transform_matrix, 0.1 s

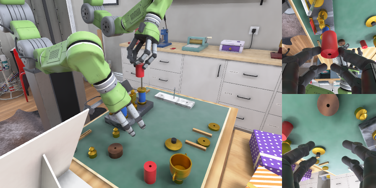R 556 -152 113, 24 36 -90, -84 54 0, 53, tips 18 -35 147, 18 34 147, -18 35 147, -18 -34 147. L 465 9 251, -7 -52 -85, 99 -14 1, 28, tips 18 23 147, 18 -22 146, -18 -11 143, -18 11 143. Base. Camera 820 -488 424, -51 74 -45, 83 56 -1
right matrix: -0.486 -0.842 0.236 0.556 -0.761 0.540 0.359 -0.152 -0.430 -0.005 -0.903 0.113; gripper: 0.053; thumb: 0.018 -0.035 0.147; index: 0.018 0.034 0.147; middle: -0.018 0.035 0.147; ring: -0.018 -0.034 0.147
left matrix: 0.124 0.990 -0.070 0.465 0.844 -0.142 -0.517 0.009 -0.522 0.005 -0.853 0.251; gripper: 0.028; thumb: 0.018 0.023 0.147; index: 0.018 -0.022 0.146; middle: -0.018 -0.011 0.143; ring: -0.018 0.011 0.143
base: 0.000 0.000 0.000

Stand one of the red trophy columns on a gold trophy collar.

right matrix: -0.486 -0.842 0.236 0.557 -0.761 0.540 0.359 -0.152 -0.430 -0.005 -0.903 0.113; gripper: 0.054; index: 0.018 0.035 0.147; ring: -0.018 -0.035 0.147
left matrix: 0.207 0.970 -0.130 0.446 0.824 -0.245 -0.511 -0.042 -0.528 -0.002 -0.849 0.274; gripper: 0.013; thumb: 0.018 0.014 0.144; index: 0.018 -0.010 0.142
